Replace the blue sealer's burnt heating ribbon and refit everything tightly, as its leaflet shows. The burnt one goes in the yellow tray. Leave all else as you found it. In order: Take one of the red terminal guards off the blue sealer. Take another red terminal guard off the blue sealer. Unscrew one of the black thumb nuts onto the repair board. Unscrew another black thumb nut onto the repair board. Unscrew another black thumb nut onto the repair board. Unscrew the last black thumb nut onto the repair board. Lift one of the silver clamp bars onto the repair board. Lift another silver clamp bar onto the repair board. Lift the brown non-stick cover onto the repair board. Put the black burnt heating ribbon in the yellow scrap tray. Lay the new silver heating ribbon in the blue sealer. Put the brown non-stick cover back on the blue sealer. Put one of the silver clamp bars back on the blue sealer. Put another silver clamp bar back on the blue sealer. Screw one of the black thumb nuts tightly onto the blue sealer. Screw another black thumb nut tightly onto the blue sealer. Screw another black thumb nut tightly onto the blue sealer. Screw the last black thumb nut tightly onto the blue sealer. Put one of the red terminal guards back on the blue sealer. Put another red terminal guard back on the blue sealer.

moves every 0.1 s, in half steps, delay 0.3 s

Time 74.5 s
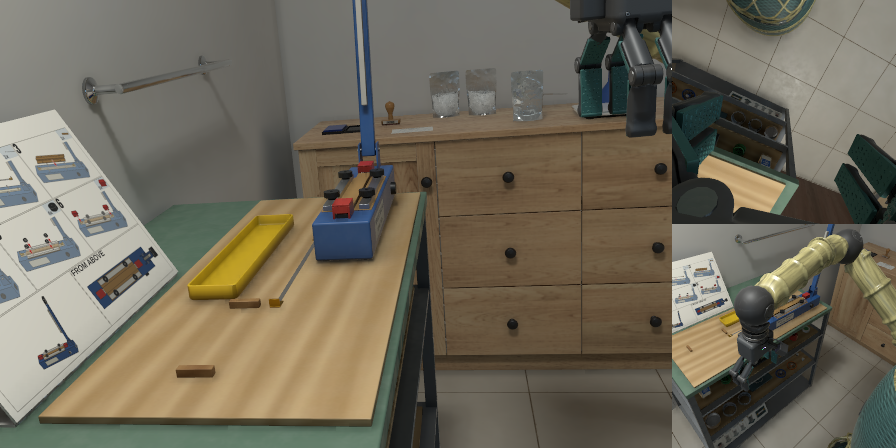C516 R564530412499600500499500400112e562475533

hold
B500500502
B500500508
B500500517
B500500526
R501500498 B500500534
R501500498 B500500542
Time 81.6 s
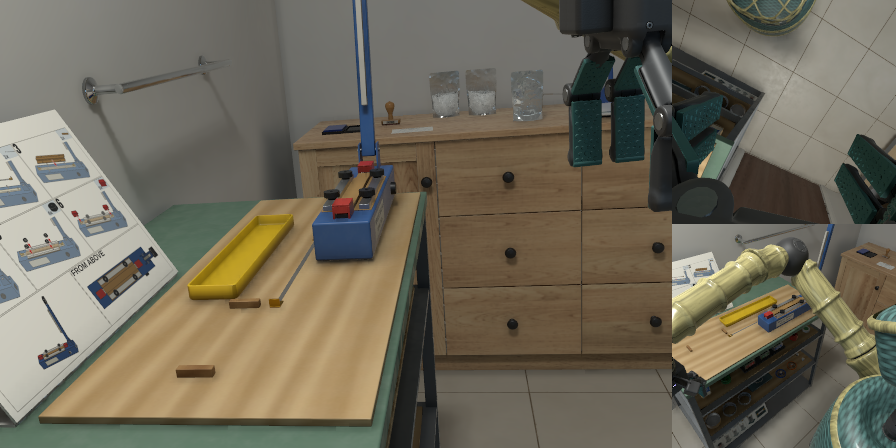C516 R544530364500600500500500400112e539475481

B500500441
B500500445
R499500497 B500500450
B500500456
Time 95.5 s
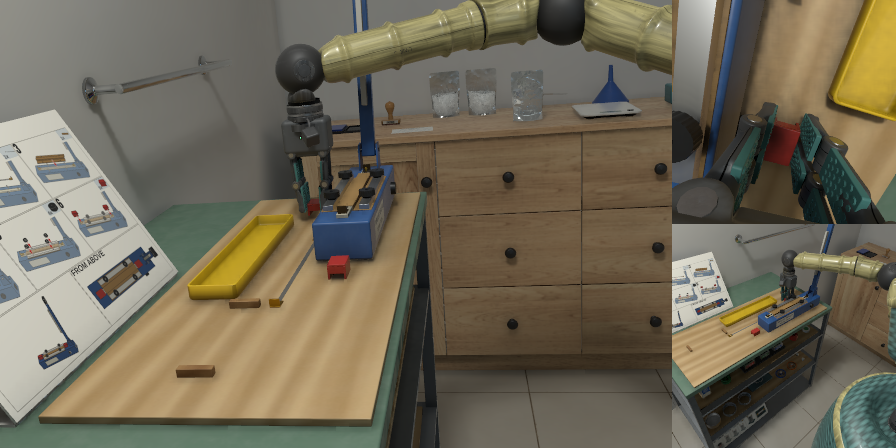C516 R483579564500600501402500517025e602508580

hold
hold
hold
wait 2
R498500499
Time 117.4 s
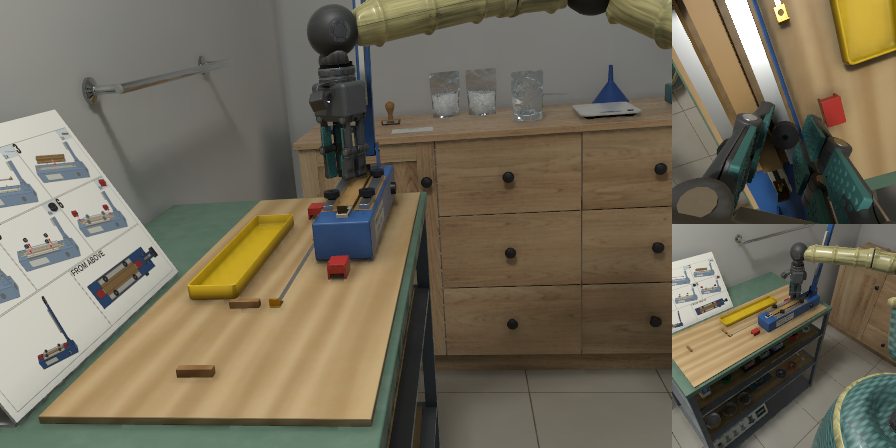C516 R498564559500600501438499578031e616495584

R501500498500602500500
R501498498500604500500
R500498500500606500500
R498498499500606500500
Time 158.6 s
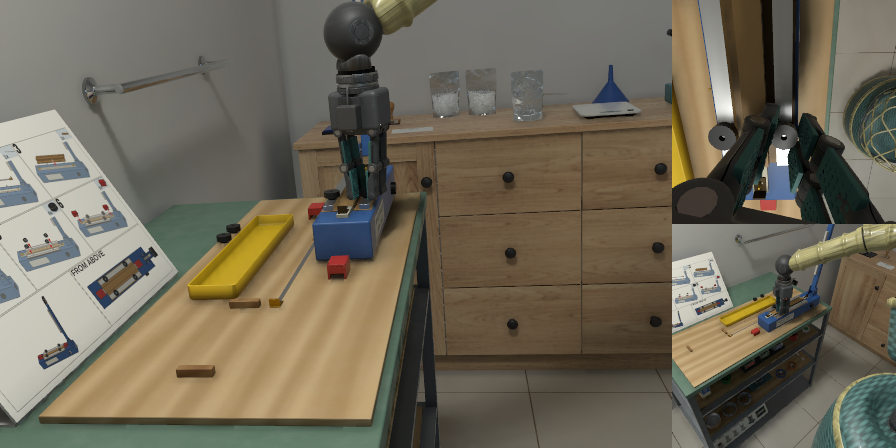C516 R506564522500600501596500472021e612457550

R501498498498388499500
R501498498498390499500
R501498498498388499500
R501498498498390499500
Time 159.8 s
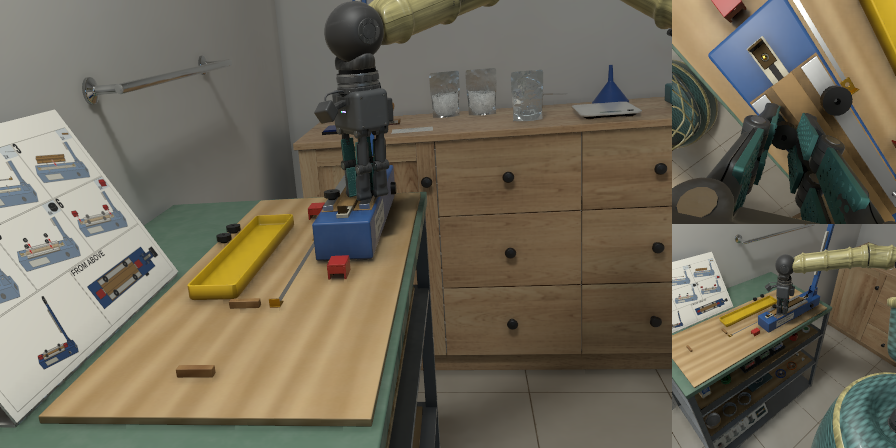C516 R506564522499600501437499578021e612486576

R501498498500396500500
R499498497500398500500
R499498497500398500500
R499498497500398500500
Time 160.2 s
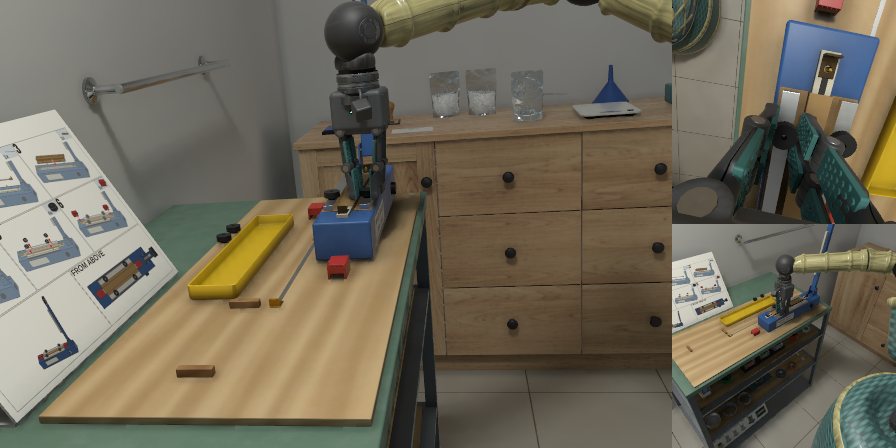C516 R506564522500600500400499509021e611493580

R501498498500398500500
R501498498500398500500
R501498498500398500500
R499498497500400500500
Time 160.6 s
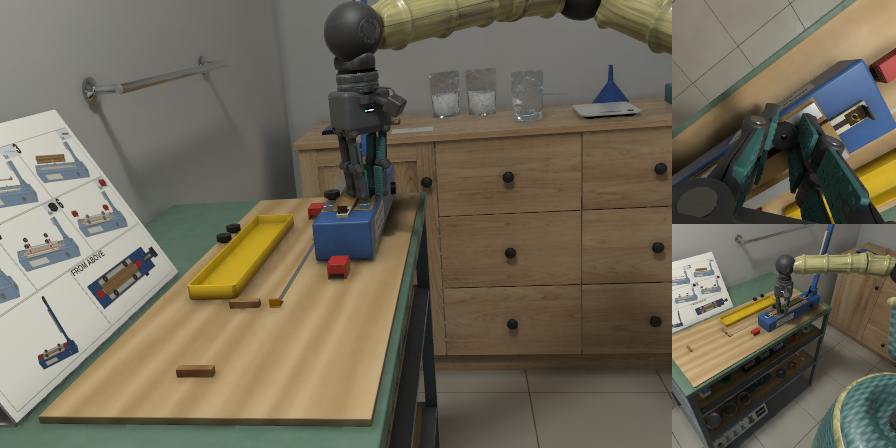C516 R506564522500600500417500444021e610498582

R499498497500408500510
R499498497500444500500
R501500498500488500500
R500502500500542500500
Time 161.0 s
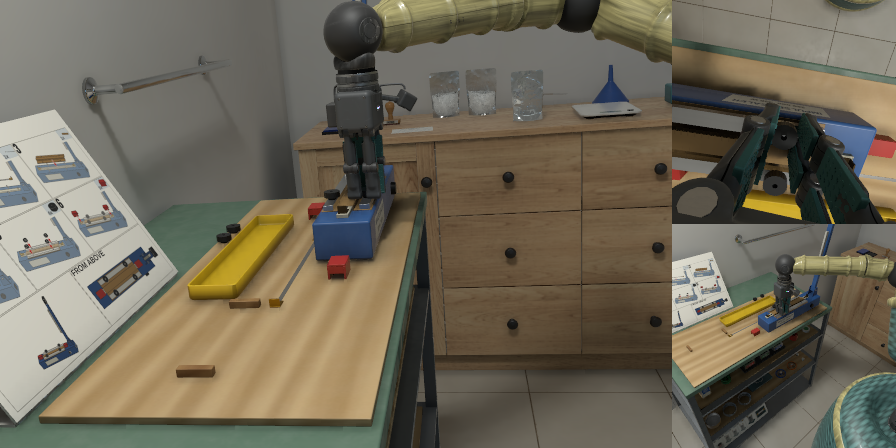C516 R506564522500600500479500402021e610503583

R500500500500584500500
R501498498500600500500
R501498498500600500500
R500500500500600500500
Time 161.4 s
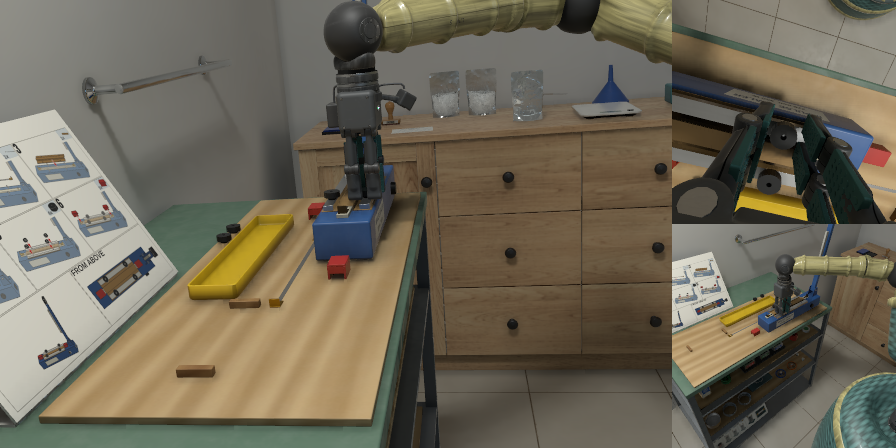C516 R506564522500600500463500407031e610502583

R500500500500602500500
R500498500500602500500
R500498500500602500500e503478490
R500500500500602500500
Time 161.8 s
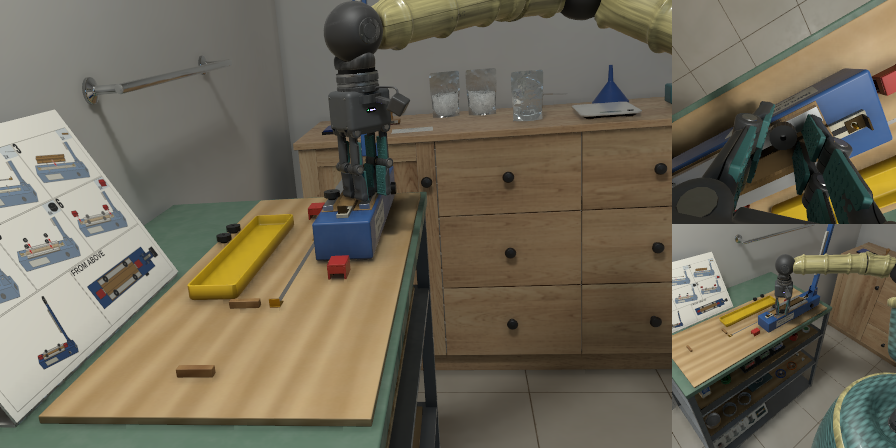C516 R506564522500600500413500451031e610498581

R500500500500602500500
R501498498500602500500
R501498498500602500500
R500500500500606500500
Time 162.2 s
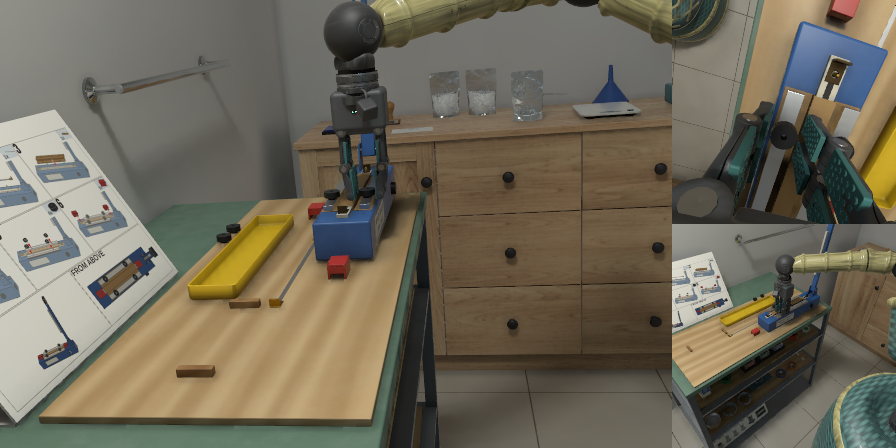C516 R506564522500600501407500536031e611490578

R500498500500606500500
R499498497500606500500
R499498497500606500500
R500498500500606500500
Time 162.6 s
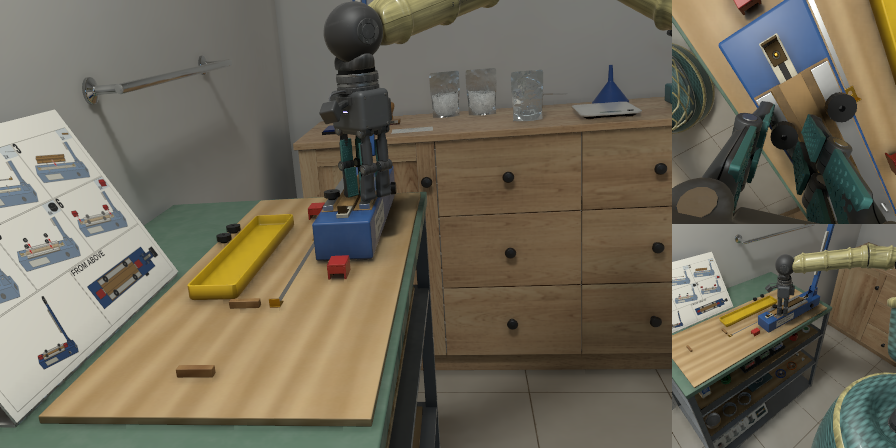C516 R506564522500600500461500592031e612483574

R500500500502606501500
R500500500502606501500
R501498498500606500500
R500498500500608500500
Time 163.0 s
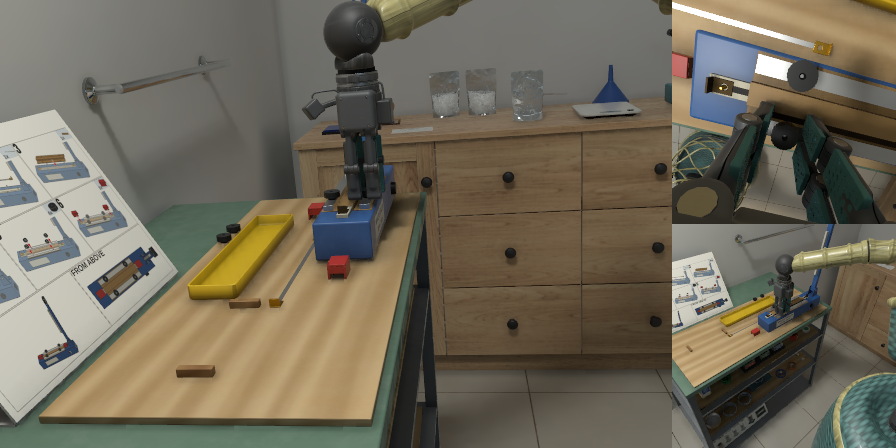C516 R506564522500600500530500595031e613476570

R500498500500610500500
R501498498500612500500
R501498498500612500500
R500498500500606500500
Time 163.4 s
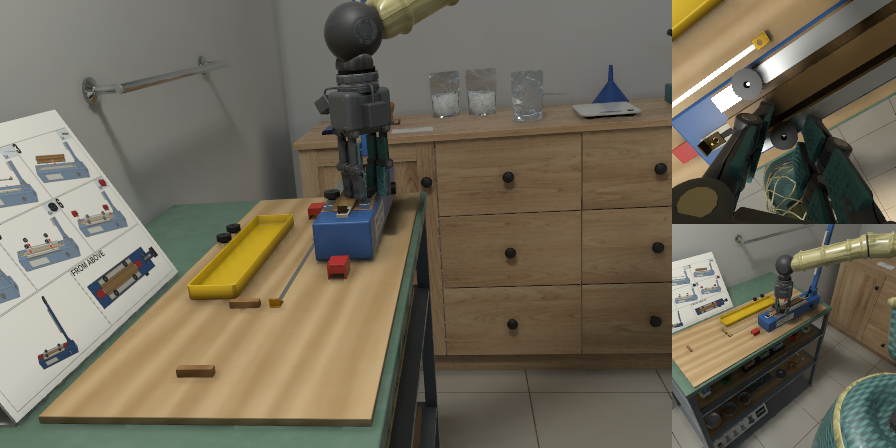C516 R506564522500600501591500542031e613467561

R500498500500598500482
R500498500500564500500
R500500500500522500500
R500500500501466498500
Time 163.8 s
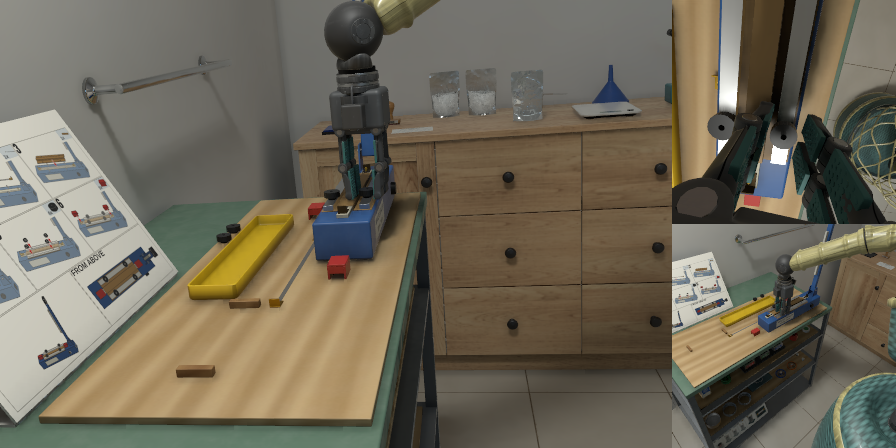C516 R506564522500600500593500462031e612457550

R500500500501422498500
R500500500500398500500
R500500500500390500500
R500500500500388500500
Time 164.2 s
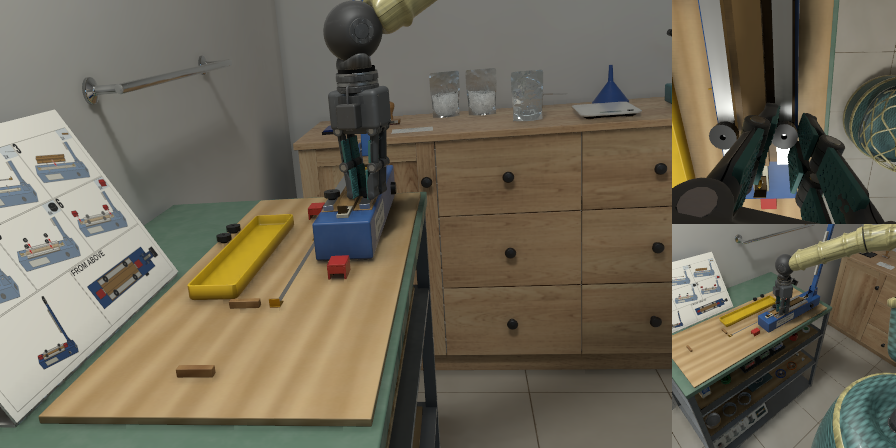C516 R506564522500600501596500471021e612457550

R500500500498388499500
R500500500498390499500
R500500500498392499500
R498500499498394499500
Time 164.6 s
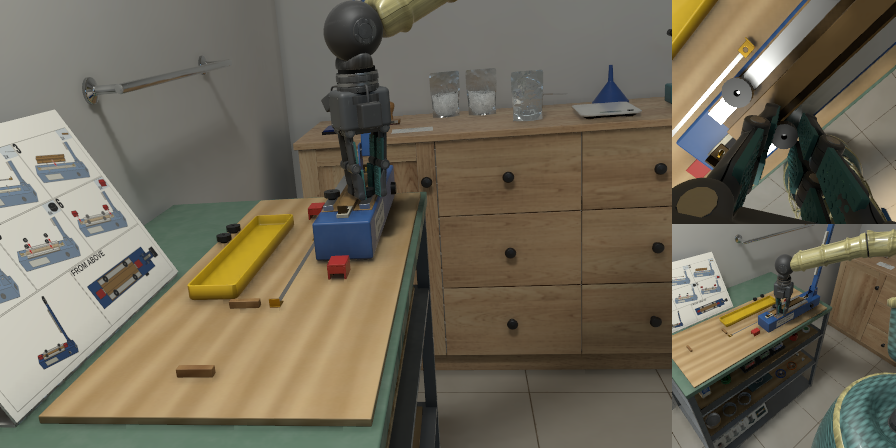C516 R506564522500600502585499552021e613467562

R498500499498394499500
R499500497498392499500
R501500498500394500500
R499500497500394500500
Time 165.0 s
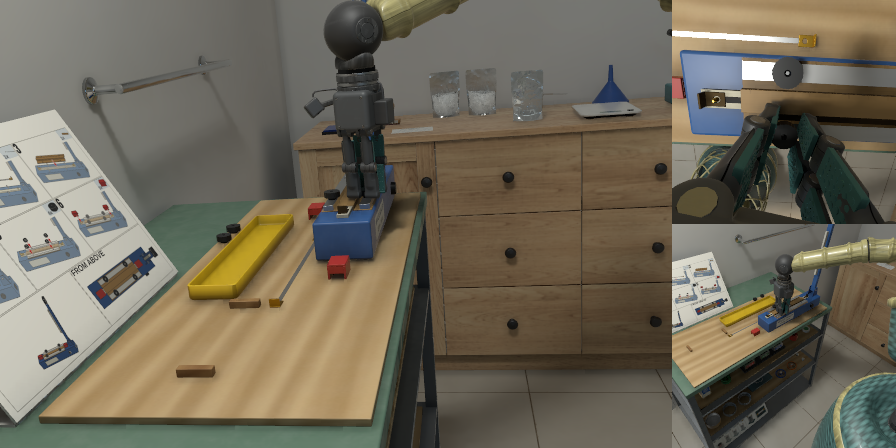C516 R506564522500600501520499598021e612477570

R499500497498394499500
R499500497498394499500
R499500497498396499500
R499500497498398499500
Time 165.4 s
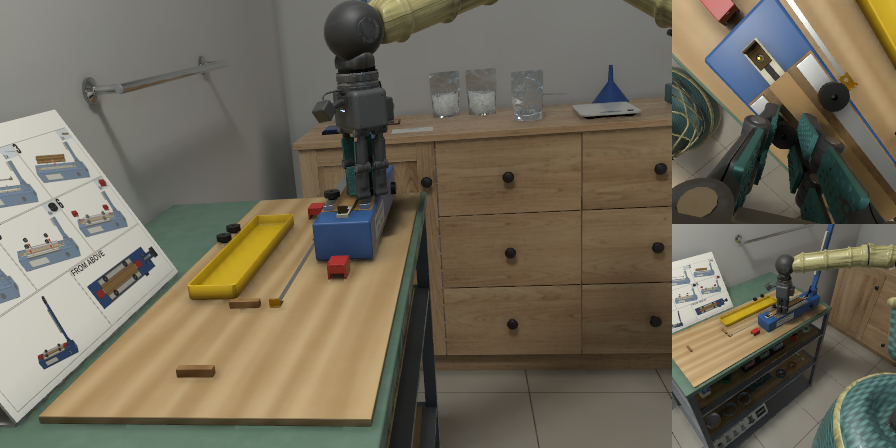C516 R506564522500600501443499582021e612485576

R499500497498398499490
R499500497498398499500
R499500497498398499500
R499500497498398499500
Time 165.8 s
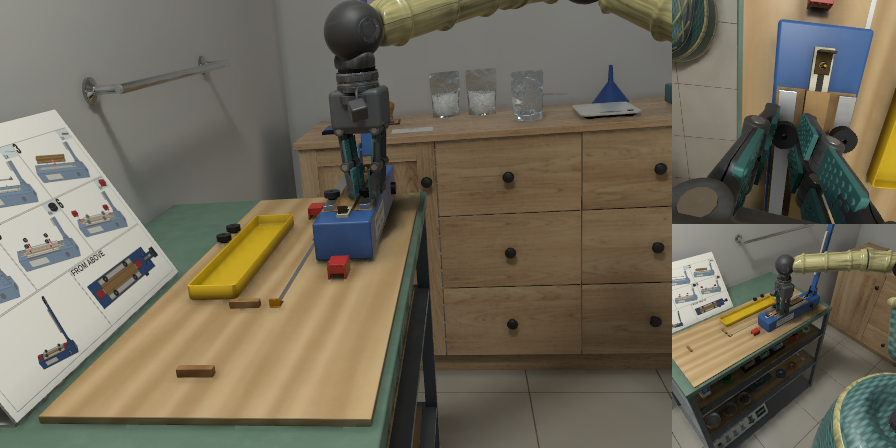C516 R506564522500600501404499526021e611491578

R499500497498398499500
R499500497498400499500
R499500497500398500500
R499500497500398500500
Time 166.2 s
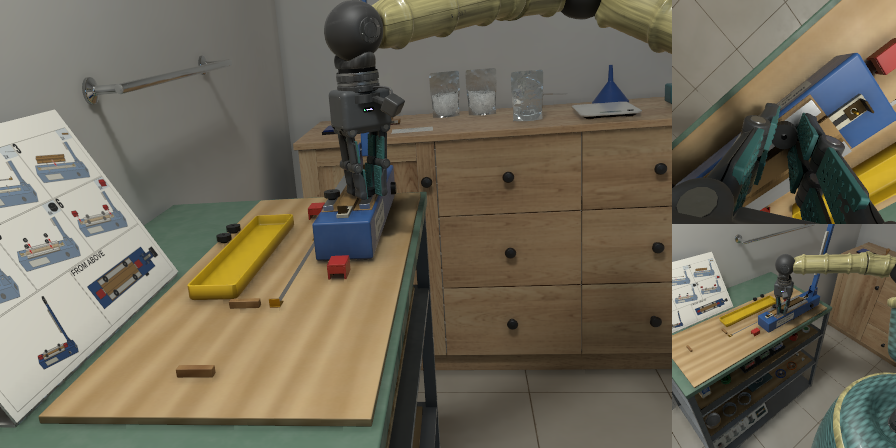C516 R506564522499600501418500442021e610499582

R499500497500400500500
R499500497500430500500
R499500497500472500500
hold
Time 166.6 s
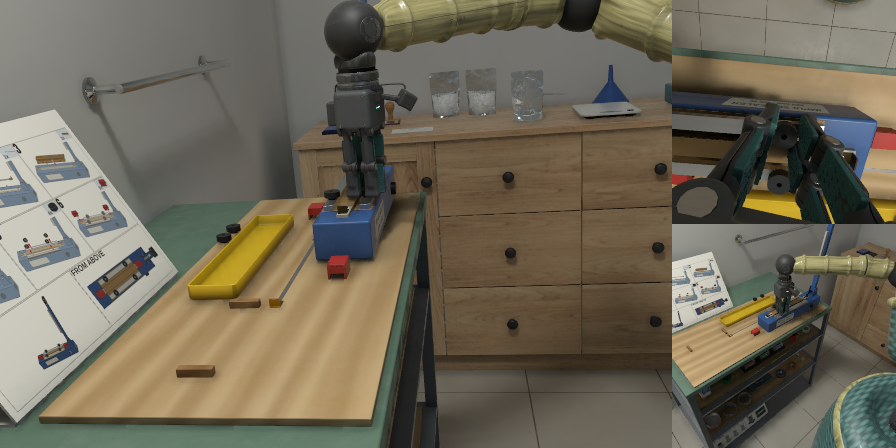C516 R506564522499600501472500404021e610503583

hold
R499500497501498498510
R499500497501502498500
R501500498500540500500
R501500498500580500500
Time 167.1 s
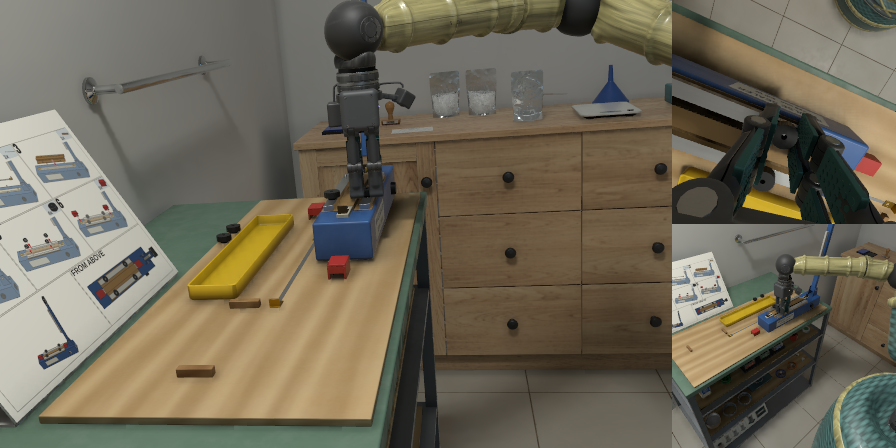C516 R506564522499600500494500400021e609505584

R500500500500598500500
R498498499500600500500
R500498500500600500500
R500498500500602500500e504480493
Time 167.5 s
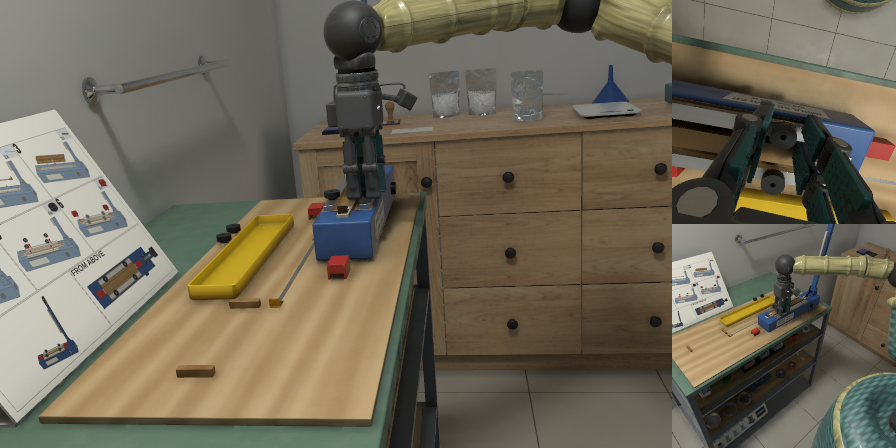C516 R506564522500600501465501406031e609502583

R501500498500604500500
R500500500500602500500
R501498498500600500500
R501498498500602500500
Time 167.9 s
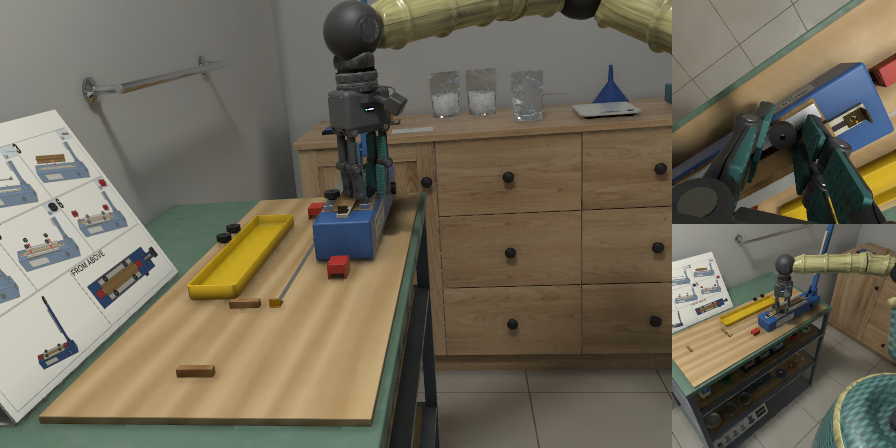C516 R506564522500600500406500467031e610496581

R500500500500602500500
R500498500500604500500
R500498500500606500500
R500498500500604500500
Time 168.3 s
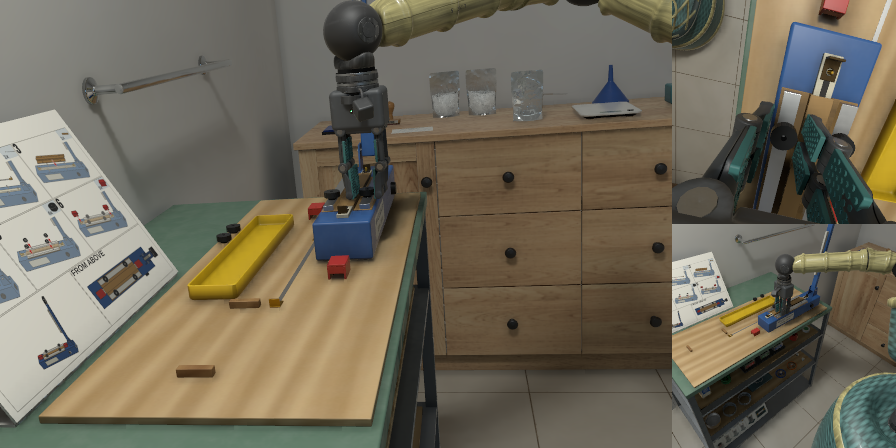C516 R506564522500600500406500534031e611491578

R500500500502604501500
R501500498500606500500
R501498498500606500500
R500498500500606500500
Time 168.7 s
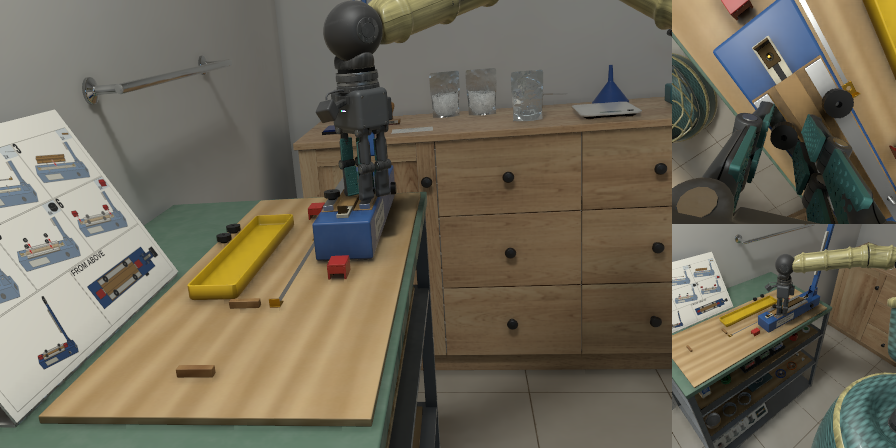C516 R506564522500600500468500595031e612481573

R500498500500606500500e502464471
R500500500500608500500
R500500500500610500500
R501498498500610500500
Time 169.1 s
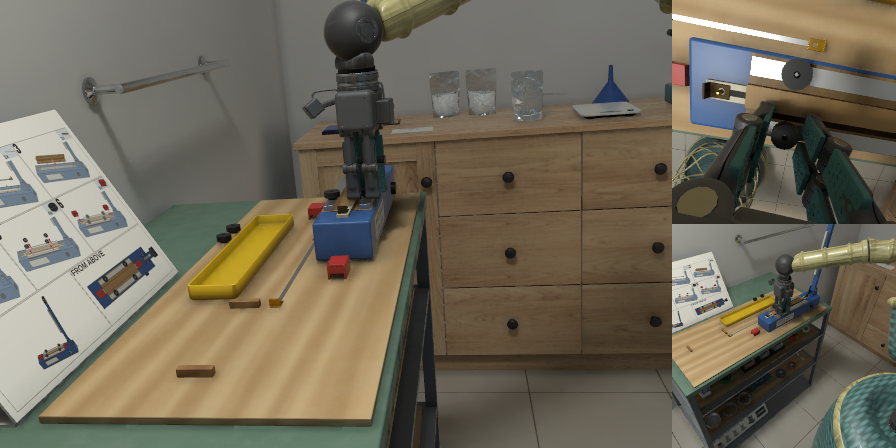C516 R506564522500600500538500593031e613475568

R501498498501610498500
R500498500501610498500
R500498500502608501500
R500498500502600501482
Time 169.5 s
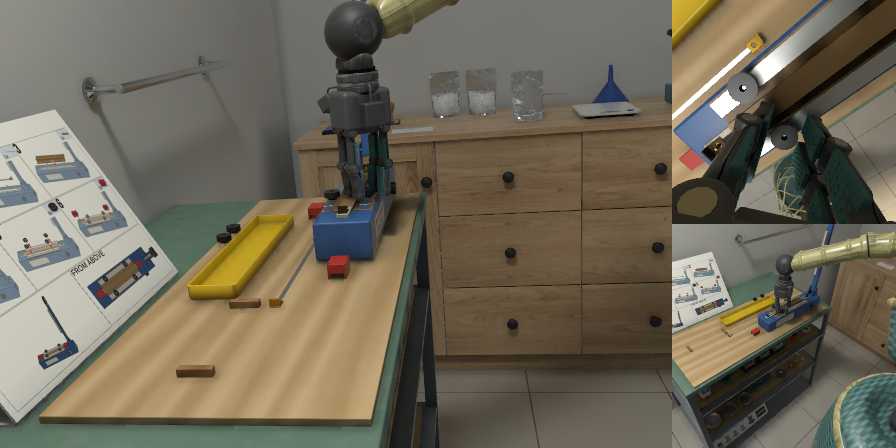C516 R506564522500600500594500534031e613466560

R500498500500566500500
R498500499500526500500
R500500500500474500500
R500500500500426500500
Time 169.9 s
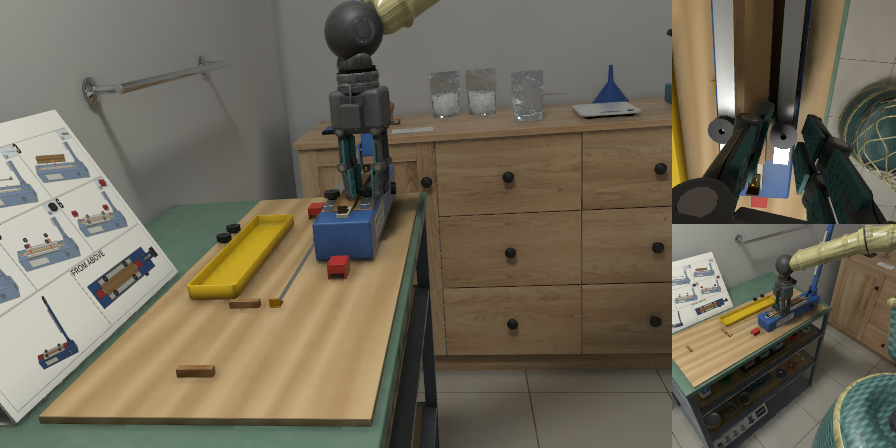C516 R506563522500600501586501450026e612455547

R500500500500400500500
R500500500500390500500
R500500500500386500500
R500502500498388499500
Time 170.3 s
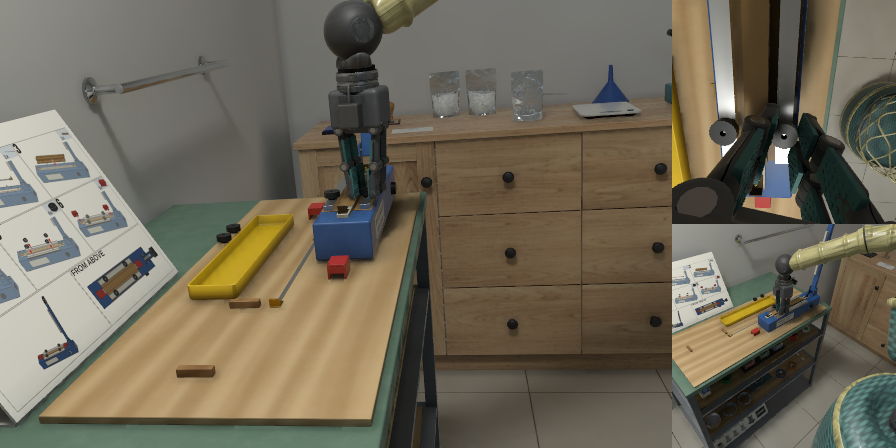C516 R506563522500600501598500478021e613460554

R500502500498390499500
R499502497498392499500
R499502497500392500500
R501500498500394500500
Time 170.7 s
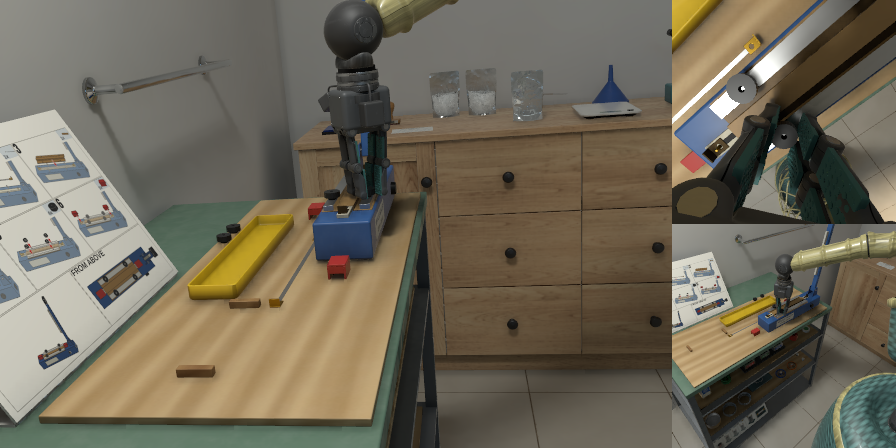C516 R506563522500600501581499559021e613471565

R500500500498394499500
R500500500498392499500
R499500497500394500500
R499500497500394500500
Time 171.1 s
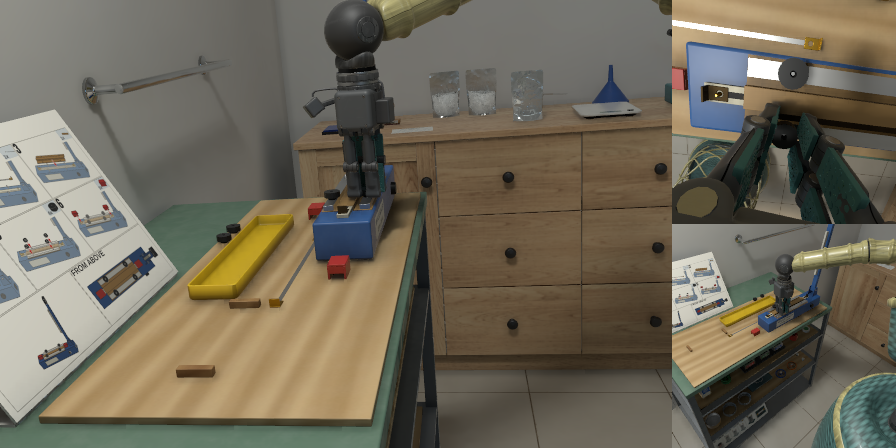C516 R506563522499600501522499597021e613477571

R499500497500394500500
R499500497500394500500
R499500497500398500500
R499500497500398500500
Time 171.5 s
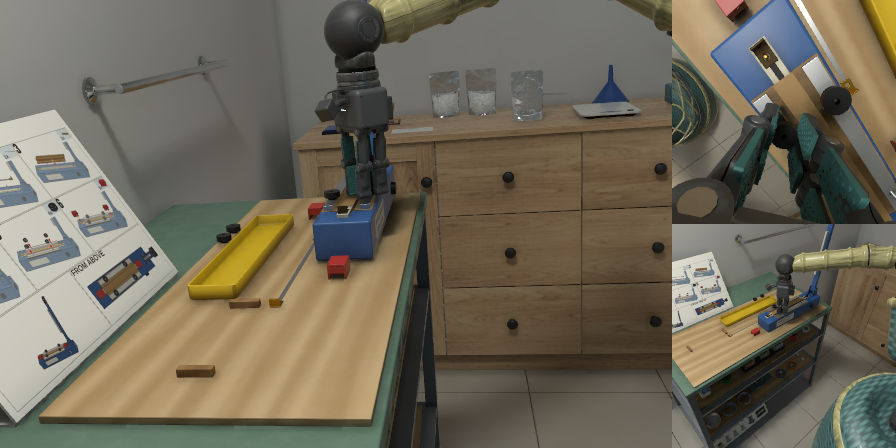C516 R506563522500600501436499577021e612488577

R499502497500398500500
R499502497500398500500
R499502497500398500500
R499502497500398500500
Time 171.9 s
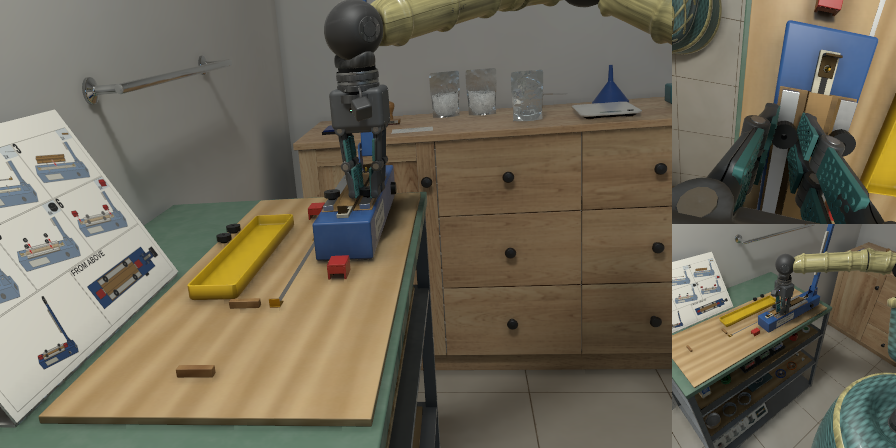C516 R506563522500600501402499519021e611493580

R499500497500398500500
R499500497500398500500
R499500497500398500500
R499500497500400500510
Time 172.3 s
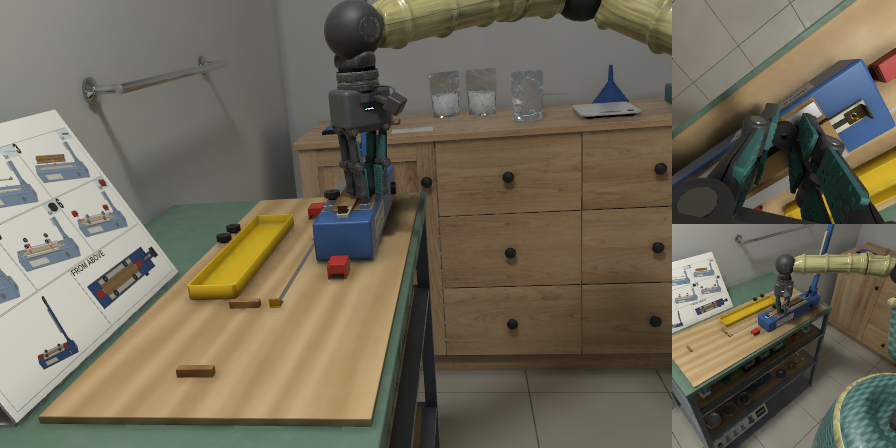C516 R506563522500600501417500444021e610499582

R499500497500424500500
R499502497500464500500
R501500498500516500500
R500500500500566500500
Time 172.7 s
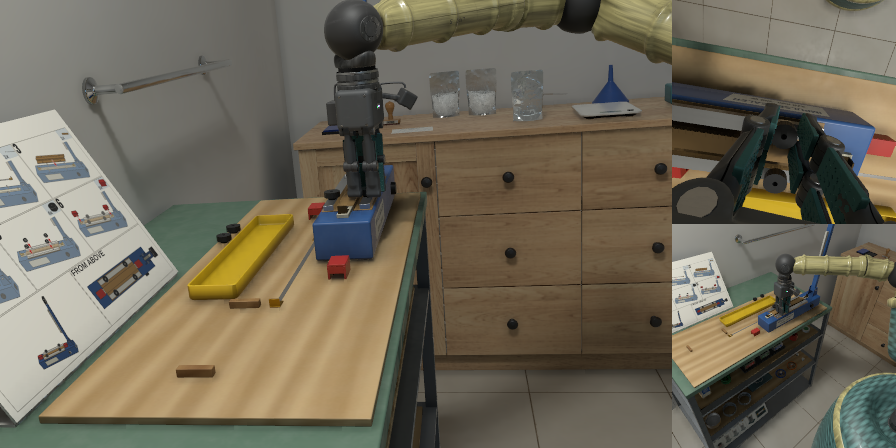C516 R506563522499600500487500401031e609505584

R500500500500594500500
R501500498500602500500
R501498498500602500500e502480492
R500498500500602500500
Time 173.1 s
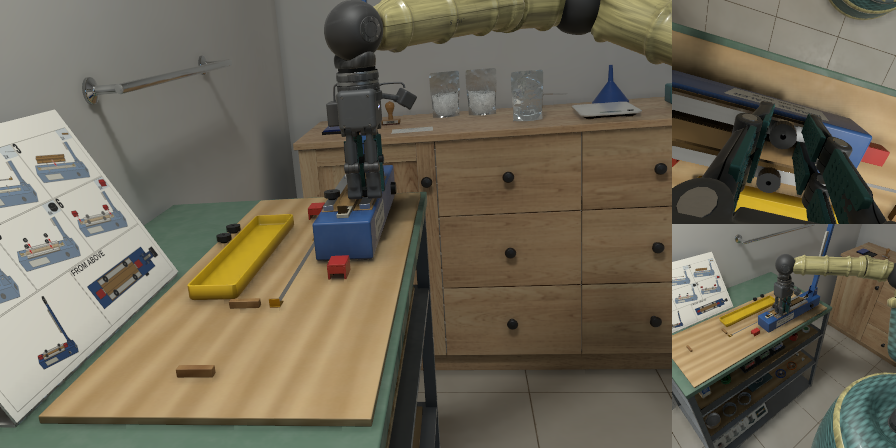C516 R506564522499600501463500407031e610502583

R500500500500602500500
R500498500500600500500
R500498500500600500500
R500500500500602500500
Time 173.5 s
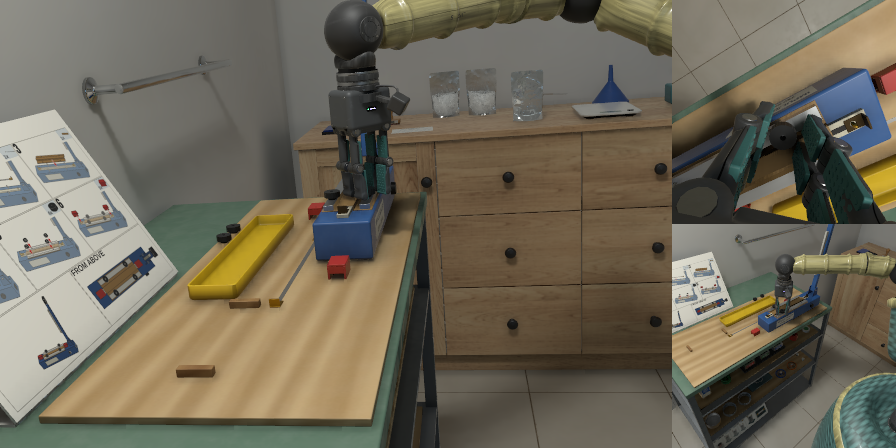C516 R506564522500600501408500460031e611497581

R501498498500602500500
R499498497500602500500
R500498500500604500500
R500500500500606500500
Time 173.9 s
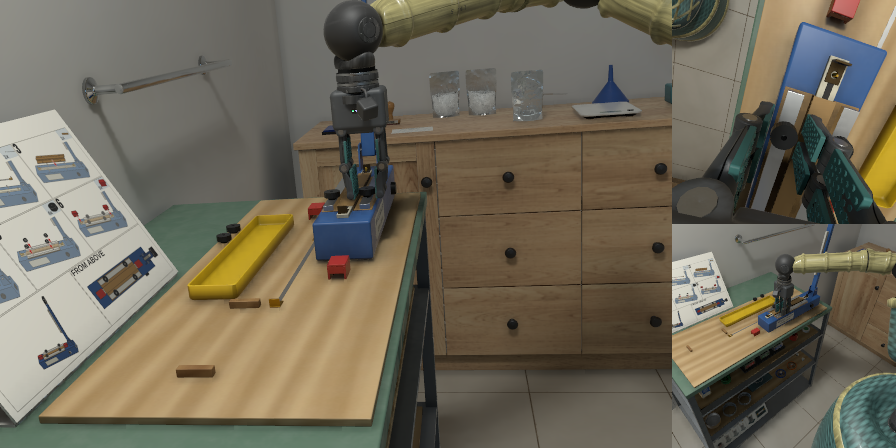C516 R506564522500600501407500536031e611490578

R500500500500606500500e504470484
R501498498500606500500
R500500500500606500500
R500498500502606501500
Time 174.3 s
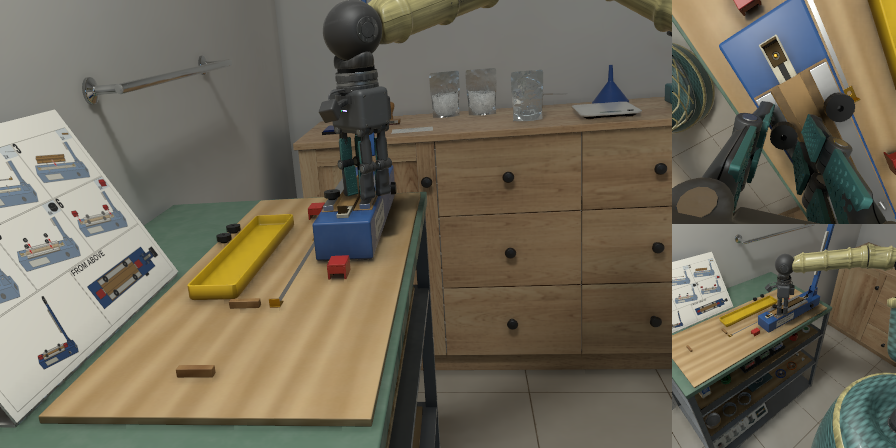C516 R506564522500600501461499592031e612483574

R501498498502606501500
R501498498500606500500
R500500500500608500500
R500500500500610500500
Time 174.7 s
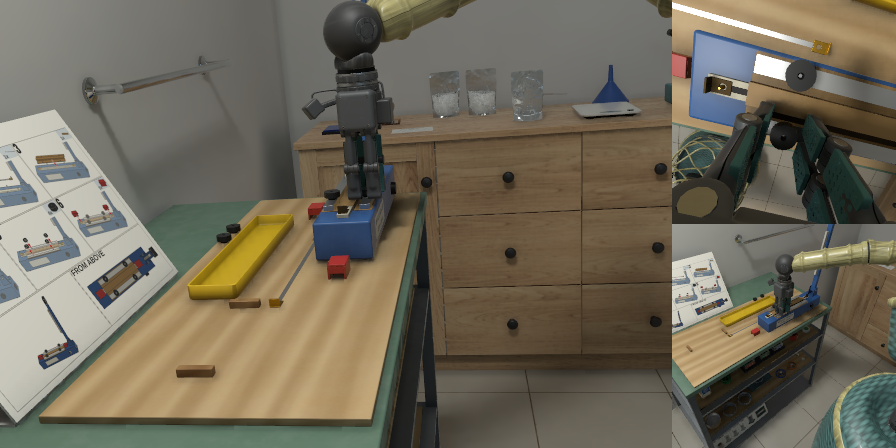C516 R506564522500600501540499592031e613474568

R500498500500608500500
R500498500500610500500
R498498499500610500500
R501498498500606500500
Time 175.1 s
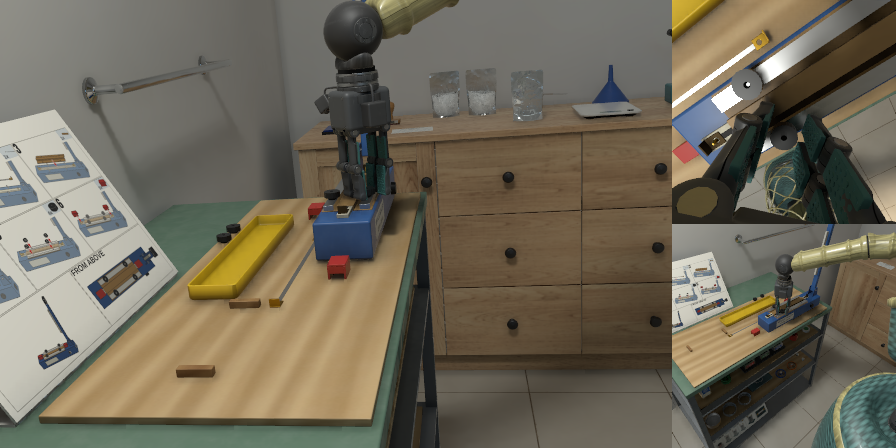C516 R506564522500600500591500542031e613467562

R501498498501582498482
R500498500503544499500
R499500502502514501500
hold
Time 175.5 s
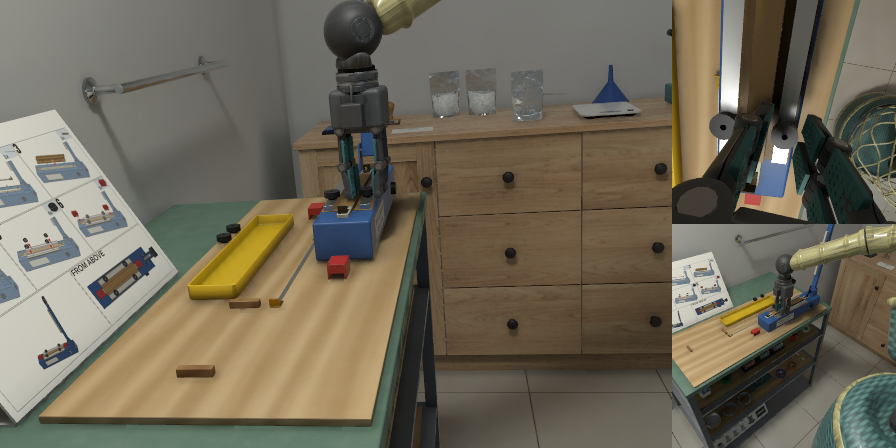C516 R506564522500600500589500454031e612456549

R500500500500500500500
hold
hold
hold
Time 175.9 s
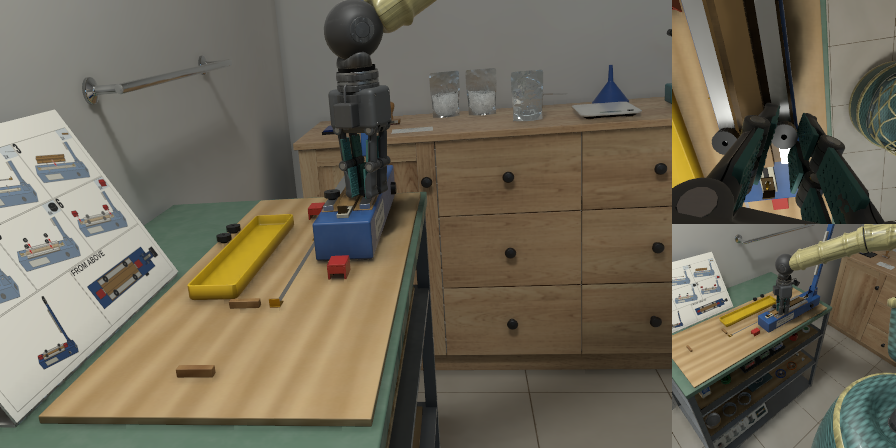C516 R506563522500600501583501444021e612455547

hold
R500500500500454500500
R500500500500408500500
R500500500500390500500
R500500500500388500500
R498500499498388499500
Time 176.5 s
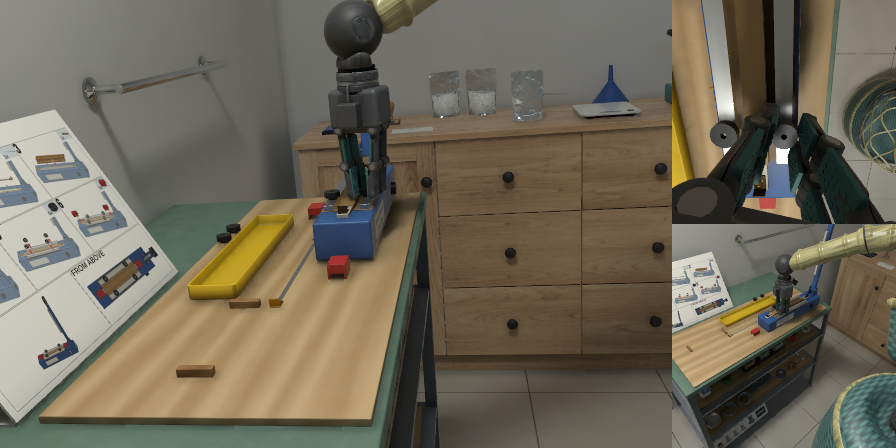C516 R506563522500600501597500474021e613459553

R499498497498388499500
R499498497498390499500
R501498498500392500500
R500498500500394500500
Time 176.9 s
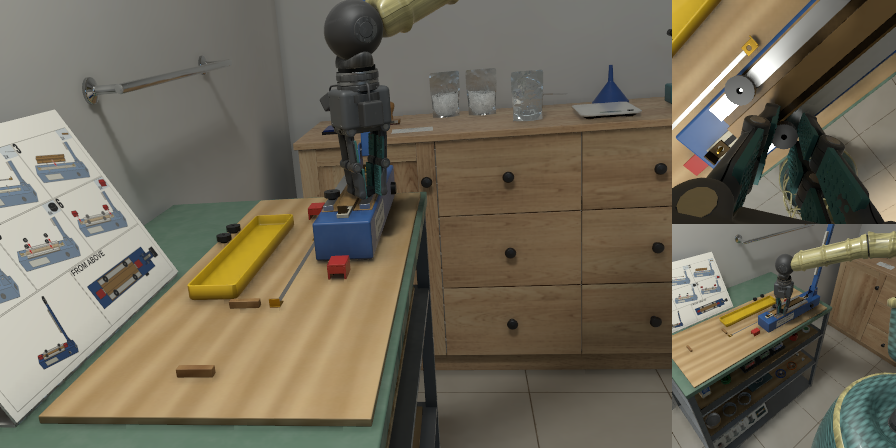C516 R506563522500600501583500556021e613469564

R500498500498394499500
R498498499498394499500
R499498497500394500500
R499498497500394500500
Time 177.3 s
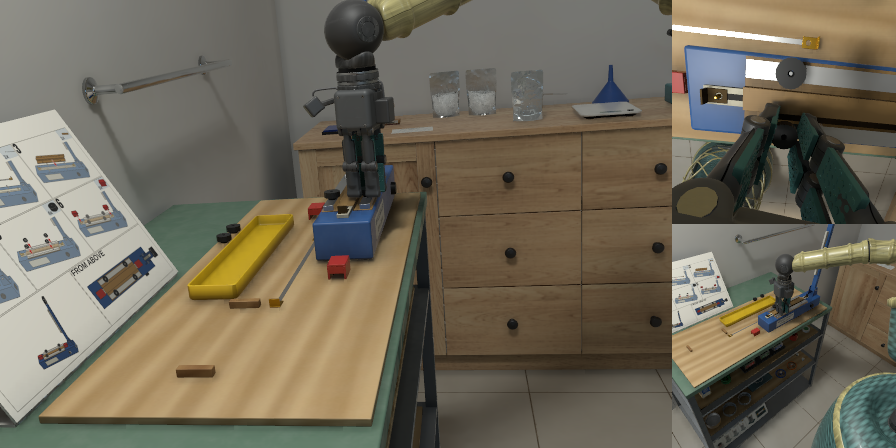C516 R506563522499600501526499597021e613476570

R499498497500392500500
R499496497500394500500
R499496497500396500500
R499496497500398500500
